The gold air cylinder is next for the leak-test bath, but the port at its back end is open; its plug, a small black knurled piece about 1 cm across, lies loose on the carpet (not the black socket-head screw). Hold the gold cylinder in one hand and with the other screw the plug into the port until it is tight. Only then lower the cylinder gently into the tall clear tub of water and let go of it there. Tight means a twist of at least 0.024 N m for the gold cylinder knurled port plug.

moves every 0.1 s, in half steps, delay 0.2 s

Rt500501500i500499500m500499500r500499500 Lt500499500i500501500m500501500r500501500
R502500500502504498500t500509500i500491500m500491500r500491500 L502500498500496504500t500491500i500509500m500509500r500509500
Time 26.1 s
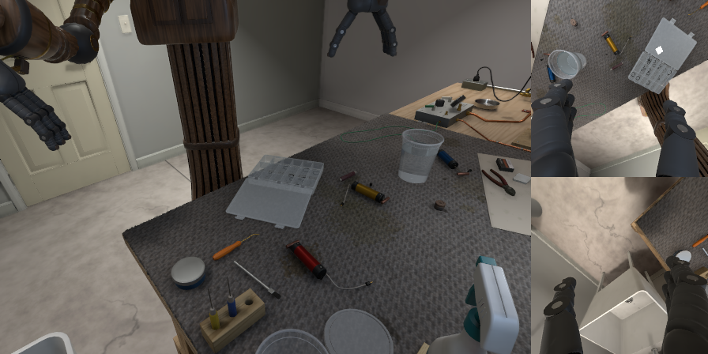C532 R378561385500600500600500504126t500425645i523574647m500574647r477574647e375530466 L558539458500600500400500496126t500576645i523426647m500426647r477426647e579494541

R508502497506508497500t500512500i500488500m500488500r500488500 L505500493499490508500t500488500i500512500m500512500r500512500
R516504496511518495500t500511499i500489499m500489499r500489499 L512508484498480514500t500489500i500511500m500511500r500511500
R524506495517528490500t500508499i500490499m500490499r500490499 L518518480497470523500t500491500i500511500m500511500r500511500
R532506496520536485500t500507500i500489500m500489500r500489500 L521530475496462531500t500493500i500511500m500511500r500511500
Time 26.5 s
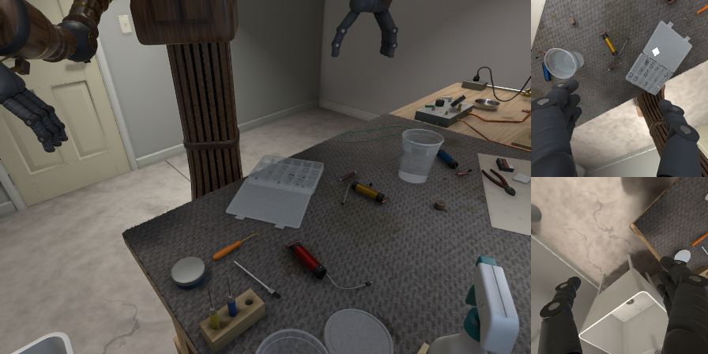C532 R379561384502600503600498499112t500434646i523563647m500563647r477563647e375529465 L559539457496600499401496491113t500567645i523436647m500436647r477436647e579494541

R538504501524542483500t500506500i500488500m500488500r500488500 L523540475496456535500t500494500i500511500m500511500r500511500
R543504509528546483500t500507500i500488500m500488500r500488500 L519548476496452537500t500494500i500511500m500511500r500511500
R546502515528546483500t500507500i500488500m500488500r500488500 L517552476494450537500t500493500i500511500m500511500r500511500
R546502517528546485500t500508499i500488500m500488500r500488500 L513556476494450535500t500492499i500511500m500511500r500511500e502466504
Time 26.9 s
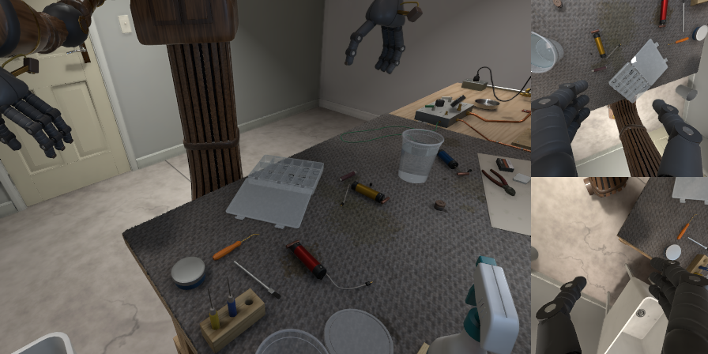C532 R387563384515597518595490470091t500442645i523550647m500550647r477550647e375519460 L563547452473596492412472462092t500559646i523449647m500449647r477449647e579491542

R544500517528546485500t500509499i500488500m500488500r500488500 L511556474492450533500t500491499i500511500m500511500r500511500e502484500
R544500517530546484500t500510500i500488500m500488500r500488500 L503552473492450533500t500490500i500512500m500512500r500512500e500488500
R546500517530546484500t500511500i500495500m500495500r500495500 L499548472492452531500t500490500i500511500m500511500r500511500e500496502
R546500517532546484500t500511500i500495500m500495500r500495500 L494542470489452527500t500490500i500505500m500505500r500505500e500494498
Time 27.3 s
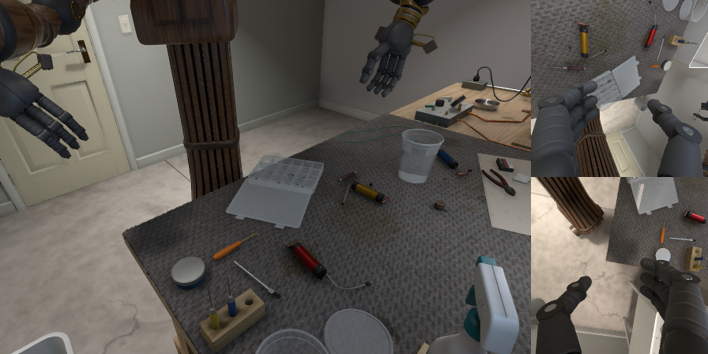C532 R398563388535589530577491437069t500450645i523536647m500536647r477536647e375512457 L565559446455585474442450435071t500550645i523462647m500461647r477461647e580487543

R544502517534544484500t500511500 L490536471487454528500t500490500i500504500m500504500r500504500e500500502
R542500513534542484500i500499500m500499500r500499500 L487526473489456526500t500489500e500504502
R540504513535540486500t500509499i500494499m500494499r500494499 L487522475489460524500t500499500e501512506
R539500509533538486500t500505500i500499500m500499500r500499500 L489516477488462522500t500489497i500507498m500507498r500507498e501510506
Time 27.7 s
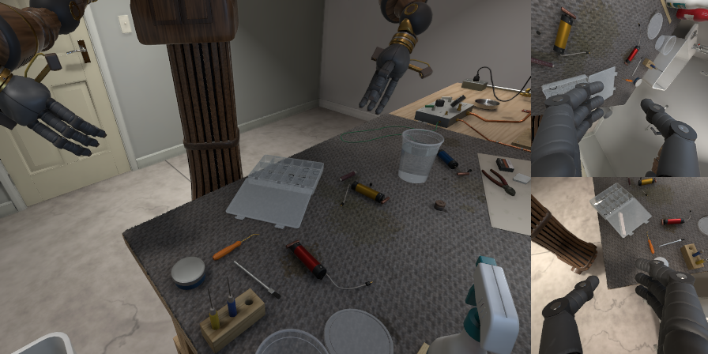C532 R409563392556575535551502414052t500462645i523531647m500531647r477531647e374511457 L564568440451572451480436426053t500540645i523469647m500469647r477469647e580485543

R539504509533538486500t500508498i500496499m500496499r500496499 L494514481492464519500t500495500i500501500m500501500r500501500e500506504
R539504507535536486500t500502500i500502500m500502500r500502500 L496512484494464517500t500495500e500506504
R537504506533532486500 L501516490498464514500e500504504
R533502504531528486500 L503520496500464514500t500499500e499508508
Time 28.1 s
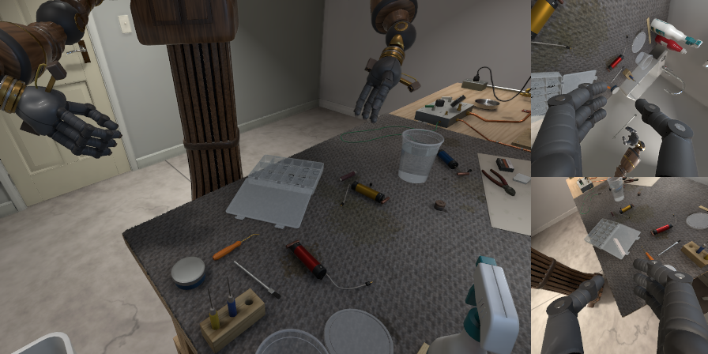C532 R418564394573560533525522406041t500469644i523528646m500528646r477528646e373518459 L562571434457561433512430429041t500532644i523473646m500473646r477473646e580487544

R535506504533530486500 L504524500504460514500i500499500m500499500r500499500e499514512
R539508503537534486500 L507530505508452515500e498520516
R543510505540534483500 L509530509508448517500
R545510503542534483500 L511526509506446517500
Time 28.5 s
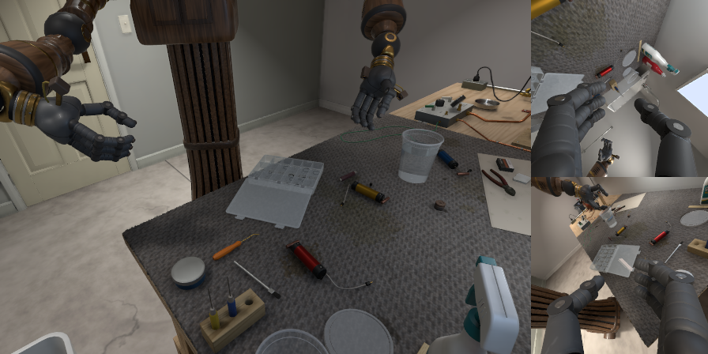C532 R426564394586544528507544410044t500469645i523530646m500530646r477530646e374524462 L563576433472558423540434436042t500531645i523471647m500471647r477471647e580489545

R544512501542536483500 L515518506504446518500
R546512500544534483500 L517512506504446518500
R546514498544534481500 L519512508506446517500
R544512495542534481500 L520520512510448519500
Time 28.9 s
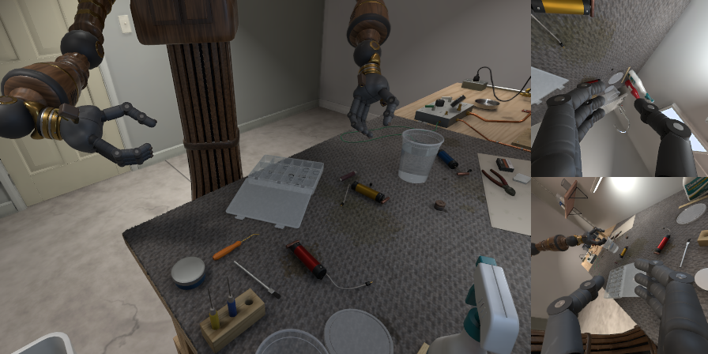C532 R436567394596525515492570429044t500468645i523530646m500530646r477530646e375535469 L567582435497559420571444456042t500531645i523471647m500471647r477471647e578498552

R544514497542534481500 L516528514515450522500
R546514495544534481500 L510532515519452524500
R546516495544534483500 L505536511521456526500
R545516493542534483500 L507538505521458528500
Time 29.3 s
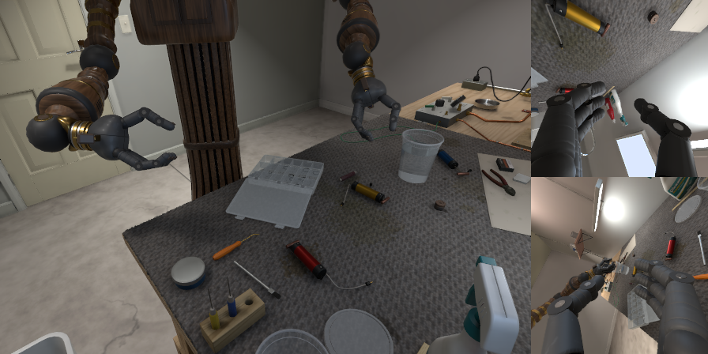C532 R446569393599509495490590459044t500468645i523530646m500530646r477530646e380545478 L571587437517568428590460484042t500531645i523471647m500471647r477471647e574511557

R541516493538530483500 L508540497524458529500
R534514494532526484500 L505542491524458529500
R524510495523520489500 L504542485524458529500
R514506496513512494500 L504544481523460527500
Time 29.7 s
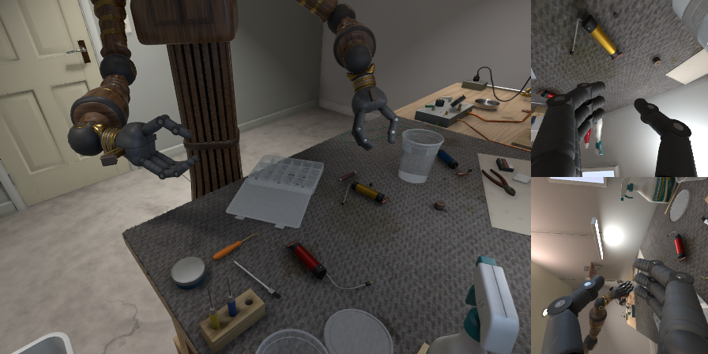C532 R456572391596501474496599490044t500468645i523530646m500530646r477530646e386553488 L572596438521583448598482510042t500531645i523471647m500471647r477471647e566530554

R508502499508506497500 L502544480525462527500
L500544482527464525500
L500542484527464525500
L501538488529466523500
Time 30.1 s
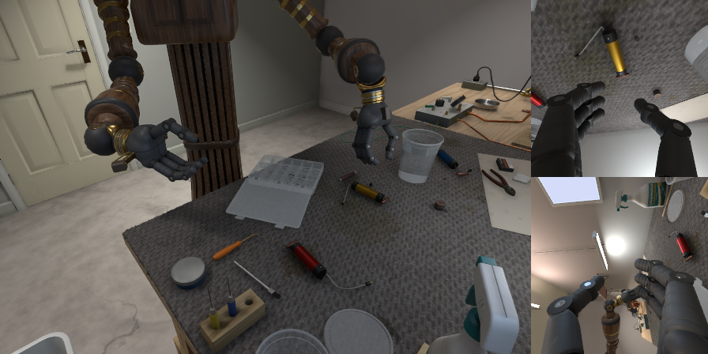C532 R458574390594500466500600500044t500468645i523530646m500530646r477530646e390555492 L573606435514594470593498537042t500531645i523471647m500471647r477471647e554546540

L503530494528470519500
L504522500524474513500
L504514503517482508500
L502506504510490503500
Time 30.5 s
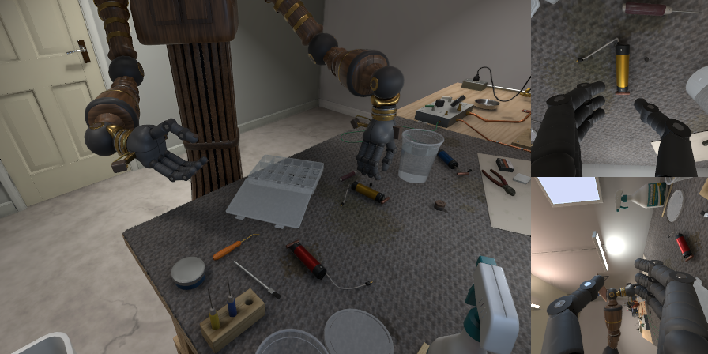C532 R458574390594500466500600500044t500468645i523530646m500530646r477530646e390556493 L573614433502600493581502558042t500531645i523471647m500471647r477471647e545549520

L502502504506494501500
hold
hold
hold
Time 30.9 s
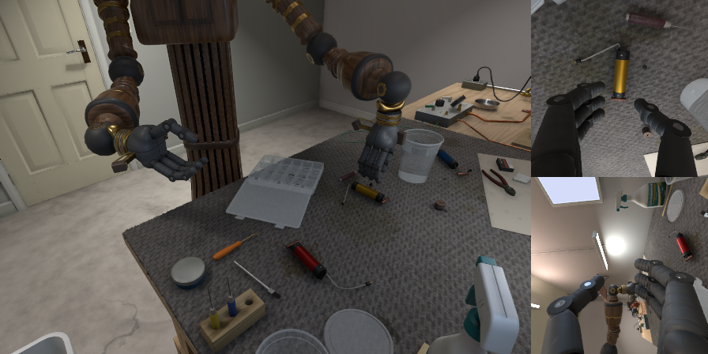C532 R458574390594500466500600500044t500468645i523530646m500530646r477530646e390555493 L573616434500600500576500564042t500531645i523471647m500471647r477471647e542547513

L500512500t500498500i500502500m500502500r500502500
L502528502t500493499i500504499m500504499r500504499
L502540502t500497499i500502499m500502499r500502499
L502546502t500499500
L500550502i500499500m500499500r500499500
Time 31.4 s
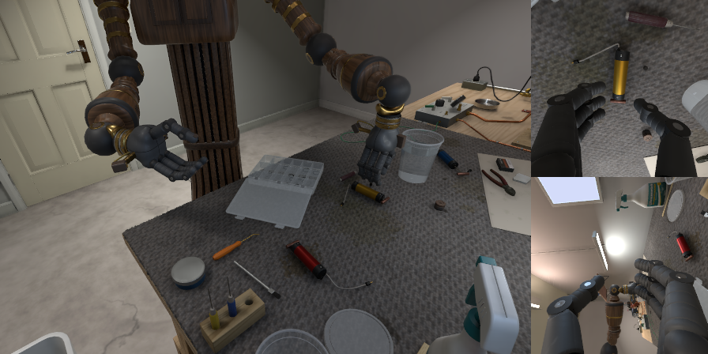C532 R458574390594500466500600500044t500468645i523530646m500530646r477530646e390555493 L573619434500600500576500564039t500529645i523472647m500472647r477472647e542548512

L500550502500498498500t500502501
L500540500
L500528500
L500518502
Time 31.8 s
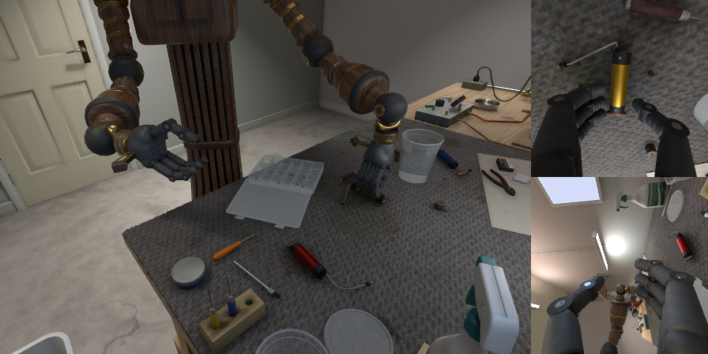C532 R458574390594500466500600500044t500468645i523530646m500530646r477530646e390555493 L574630434500600501576500565037t500528645i523473646m500473646r477473646e538548509

L500510500
L500504500
hold
hold
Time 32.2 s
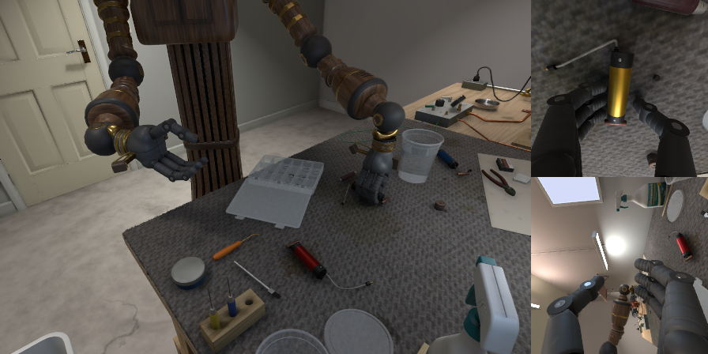C532 R458574390594500466500600500044t500468645i523530646m500530646r477530646e390555493 L574634434500600500576500565038t500529645i523473646m500473646r477473646e537548506

hold
Lt500495500i500504501m500504501r500504501
hold
Lt500495500i500505500m500505500r500505500
Lt500495500i500506500m500506500r500506500
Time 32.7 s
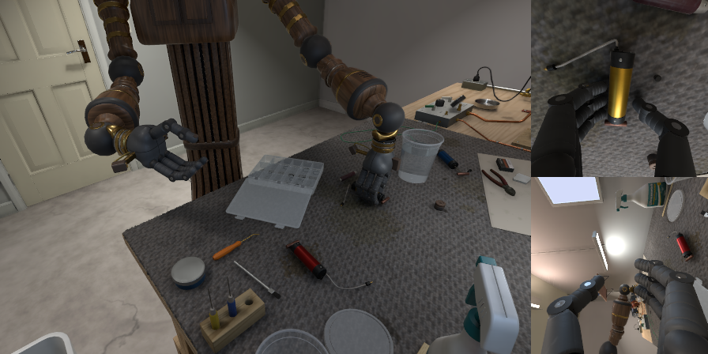C532 R458574390594500466500600500044t500468645i523530646m500530646r477530646e390555493 L574635434500600500576500565035t500527645i523474647m500474647r477474647e537548506

Lt500495500i500506500m500506500r500506500
Lt500495500i500505500m500505500r500506500
Lt500499500i500501500m500501500r500501500
Lt500491497i500504498m500504498r500504498
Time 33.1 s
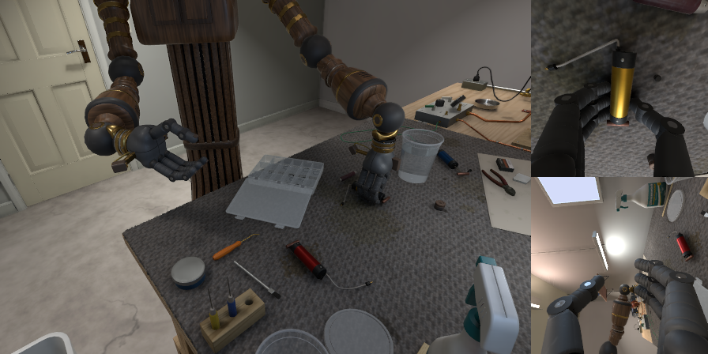C532 R458574390594500466500600500044t500468645i523530646m500530646r477530646e390555493 L574635434500600500576500565025t500523645i523480647m500480647r477480647e537548506

Lt500483493i500508497m500508497r500508497
L500500500t500478490i500512496m500512496r500511496
Lt500479491m500511496
Lm500512496r500512496
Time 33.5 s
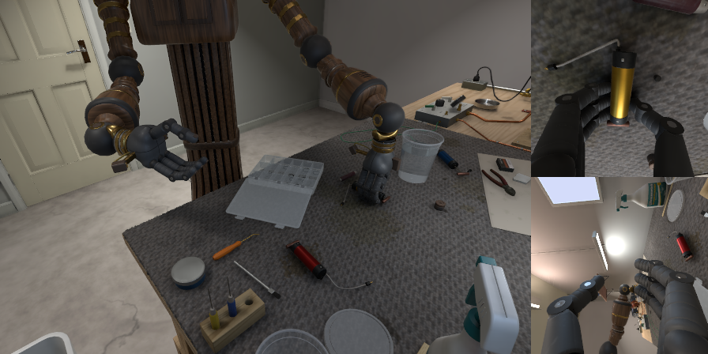C532 R458574390594500466500600500044t500468645i523530646m500530646r477530646e390555493 L574635434500600500576499565023t500521645i523481647m500481647r477481647e537548506

Li500512496
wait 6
L500482502
L500466502
L500454500
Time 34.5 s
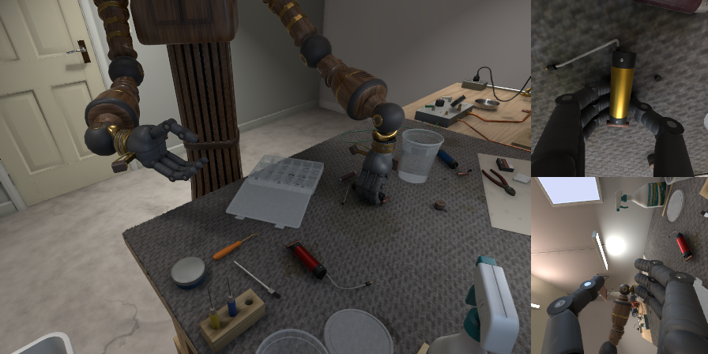C532 R458574390594500466500600500044t500468645i523530646m500530646r477530646e390555493 L574635434500600500576500565022t500521644i523481647m500481647r477481647e537548506

L498446500
L498432498
L492420497500498502500
L470412485500486502500
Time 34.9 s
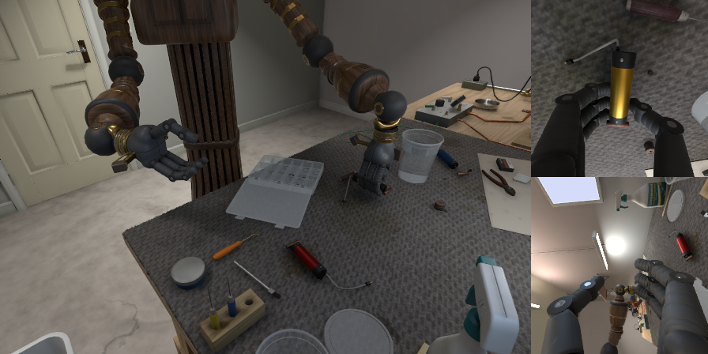C532 R458574390594500466500600500044t500468645i523530646m500530646r477530646e390555493 L574626434501600500576499565022t500521644i523481647m500481647r477481647e539548511

L445414474500472500500
L421430463500458500500
L410446456500448500500
L410456454500444500500
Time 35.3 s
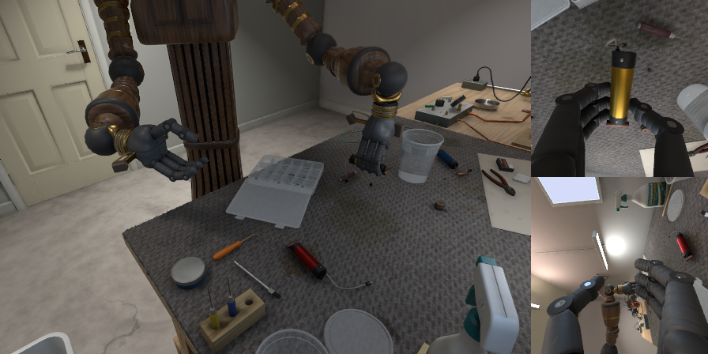C532 R459574390594500466500600500044t500468645i523530646m500530646r477530646e390555493 L567608431500600500568500573022t500521644i523481647m500481647r477481647e542548513

L414464458500442502500
L421466461500442502500
L425468465500442500500
L425468465500442500500
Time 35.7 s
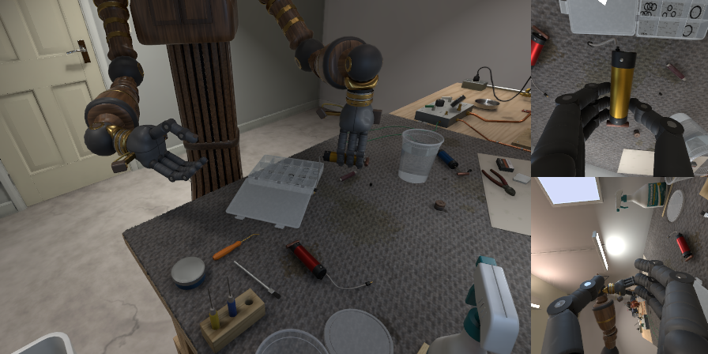C532 R458574390594500466500600500044t500468645i523530646m500530646r477530646e390555493 L548598422500600500533500594022t500521644i523481647m500481647r477481647e531551505

L425468465500442502500
L427468464500442502500
L427470466500442500500
L427470466500442500500
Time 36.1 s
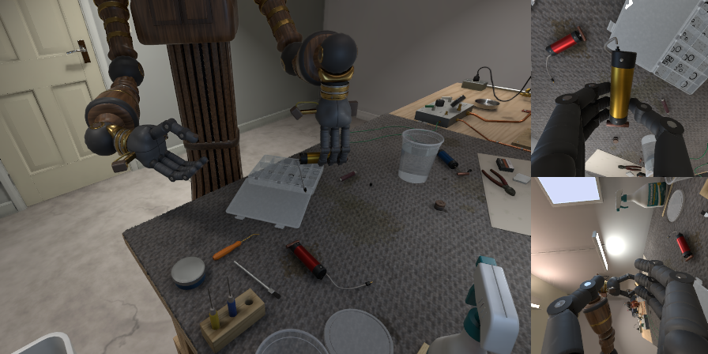C532 R458574390594500466500600500044t500468645i523530646m500530646r477530646e390555493 L532591414500600500490500599022t500521644i523481647m500481647r477481647e520551497

L427468466500442500500
L423466463500442500500
L419464461500442500500
L415464460500442500500
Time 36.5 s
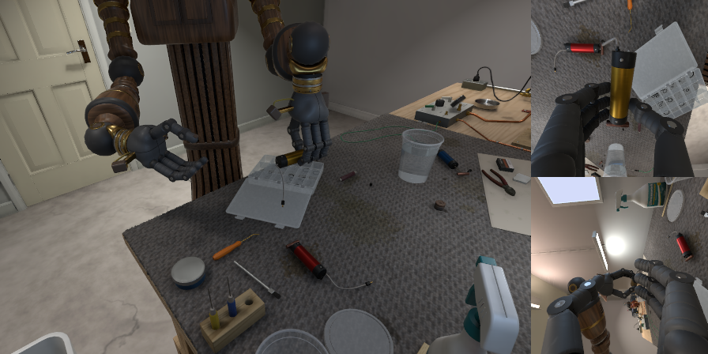C532 R458574390594500466500600500044t500468645i523530646m500530646r477530646e390555493 L516584406500600500448500586022t500521644i523481647m500481647r477481647e507549488

L408464459500444500500
L405466463498450500500
L408470469498458500500
L417480482500472500500
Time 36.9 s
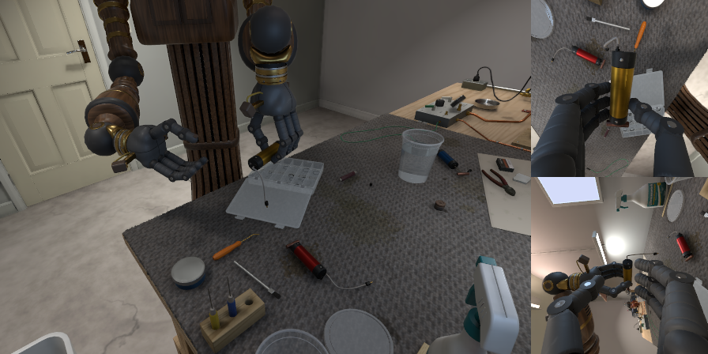C532 R458574390594500466500600500044t500468645i523530646m500530646r477530646e390555493 L497577397500600501417500556022t500521644i523481647m500481647r477481647e493542479

L429490492500484500500
L447498498
L462498499
L474498499
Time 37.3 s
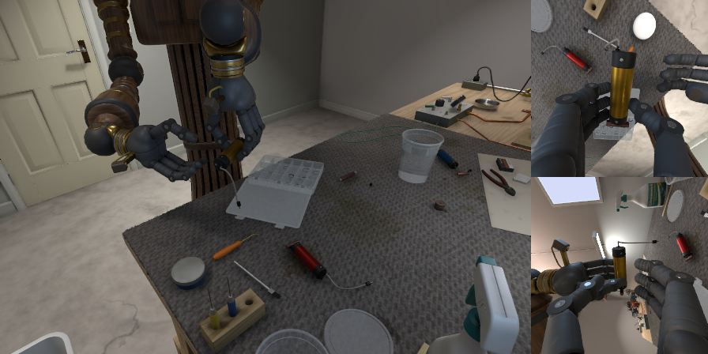C532 R458574390594500466500600500044t500468645i523530646m500530646r477530646e390555493 L478573392500600500406500535022t500521644i523481647m500481647r477481647e481536475

L480498500
L490498501
hold
hold
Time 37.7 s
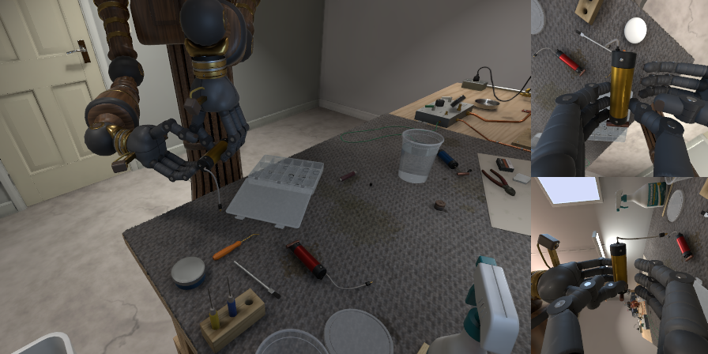C532 R458574390594500466500600500044t500468645i523530646m500530646r477530646e390555493 L472573392500600500406500535022t500521644i523481647m500481647r477481647e477535475

hold
hold
hold
hold
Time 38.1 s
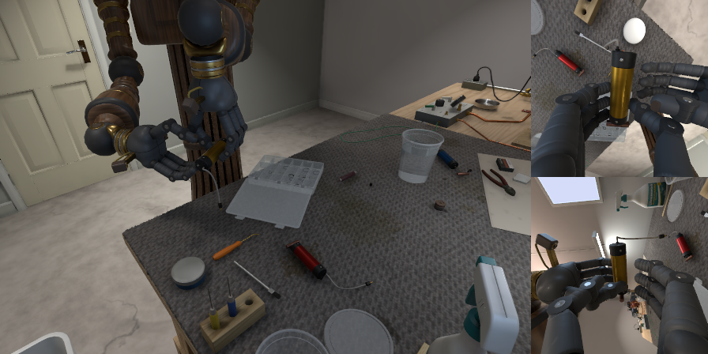C532 R458574390594500466500600500044t500468645i523530646m500530646r477530646e390555493 L471573392500600500406500535022t500521644i523481647m500481647r477481647e477535475

L489498505
L475498511
L469498512
L469498512
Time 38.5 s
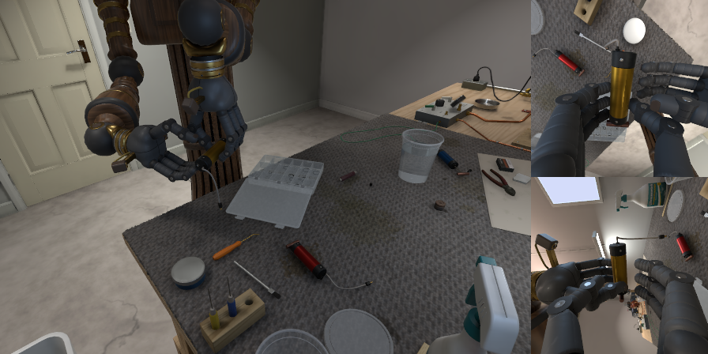C532 R458574390594500466500600500044t500468645i523530646m500530646r477530646e390555493 L471573392500600500406500535022t500521644i523481647m500481647r477481647e476536475

L473498511
L481498508t500481493
L489498505
L490498503
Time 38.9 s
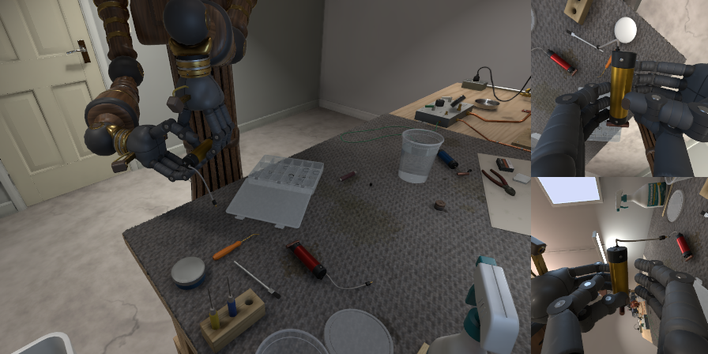C532 R458574390594500466500600500044t500468645i523530646m500530646r477530646e390555493 L464573395500600500406500535022t500521644i523481647m500481647r477481647e472537477

L494498503
hold
hold
hold
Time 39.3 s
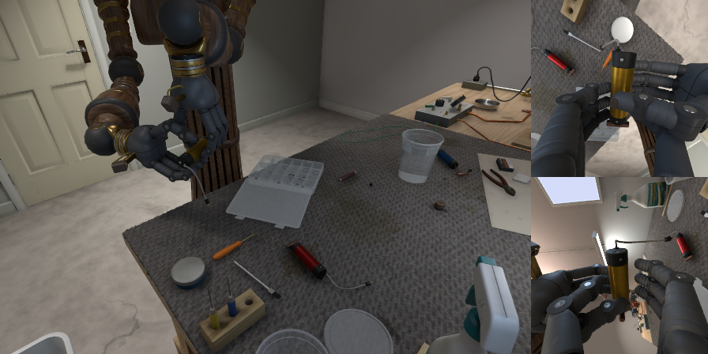C532 R458574390594500466500600500044t500468645i523530646m500530646r477530646e390555493 L462572395500600500406500535022t500521644i523481647m500481647r477481647e470537478

hold
hold
Rt500504500i500496500m500496500r500496500
hold
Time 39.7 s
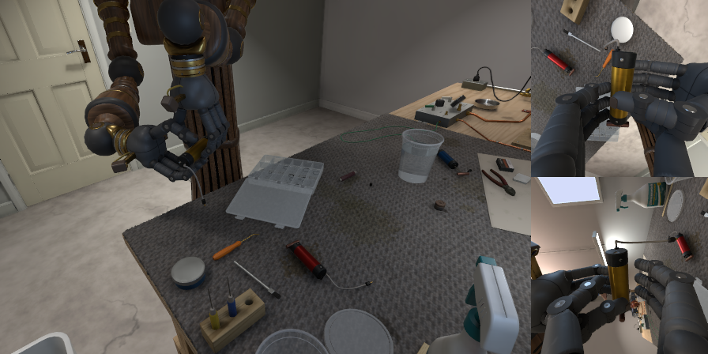C532 R458574390594500466500600500044t500468645i523530646m500530646r477530646e390555493 L462572395500600500406500535022t500521644i523481647m500481647r477481647e470537478

Rt500504500i500496500m500496500r500496500
Rt500504500i500496500m500496500r500496500
Rt500504500i500496500m500496500r500496500
Rt500504500i500496500m500496500r500496500
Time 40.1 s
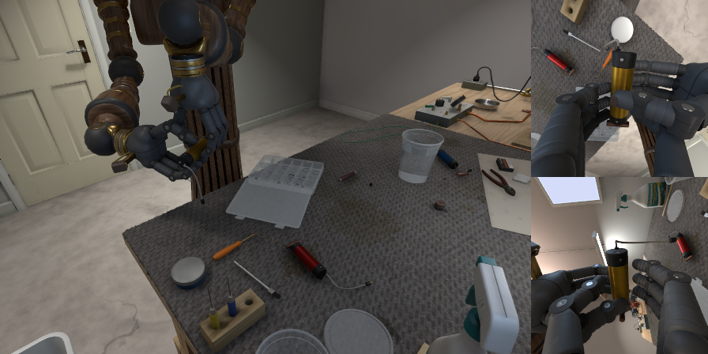C532 R458574390594500466500600500037t500472645i523526646m500526646r477526646e390555493 L462572395500600500406500535022t500521644i523481647m500481647r477481647e470537478

Rt500504500i500496500m500496500r500496500
Rt500504500i500496500m500496500r500496500
Rt500504501i500496501m500496501r500496501
Rt500499500i500496500m500496500r500496500
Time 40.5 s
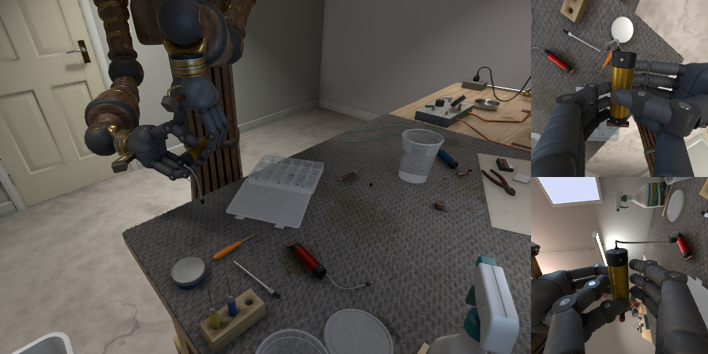C532 R458574390594500466500600500029t500476644i523522646m500522646r477522646e390555493 L462572395500600500406500535022t500521644i523481647m500481647r477481647e470537478

Rt500506498i500498499m500498499r500498499
Rt500519492i500492497m500492497r500492497
Rt500531484i500486494m500486494r500486494
Rt500532484i500484494m500484494r500484494
